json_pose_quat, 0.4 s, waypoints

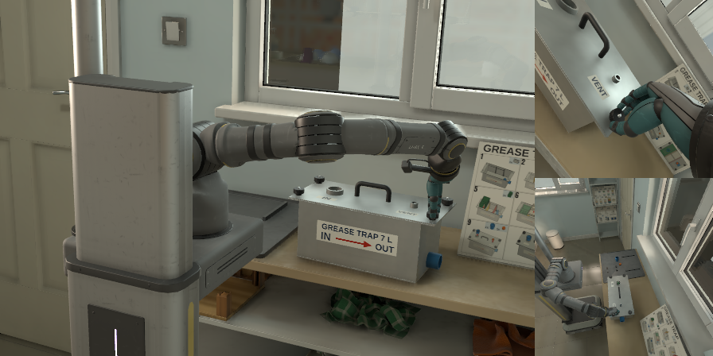R 415 -403 171, 0 -1 -100, 98 21 0, 23, tips 13 21 104, 18 57 106, 3 57 105. Base. Camera -1167 -706 692, 88 39 -28, 42 -91 3
{"arm": {"position": [0.415, -0.403, 0.171], "rotation": [0.002, 0.630, 0.776, -0.002], "gripper": 0.023, "thumb": [0.013, 0.021, 0.104], "index": [0.018, 0.057, 0.106], "middle": [0.003, 0.057, 0.105]}, "base": [0.000, 0.000, 0.000]}

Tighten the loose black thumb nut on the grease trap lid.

{"arm": {"position": [0.415, -0.401, 0.170], "rotation": [-0.003, 0.850, 0.527, -0.003], "gripper": 0.005, "thumb": [0.014, 0.037, 0.099], "index": [0.017, 0.047, 0.102], "middle": [0.003, 0.054, 0.104]}}
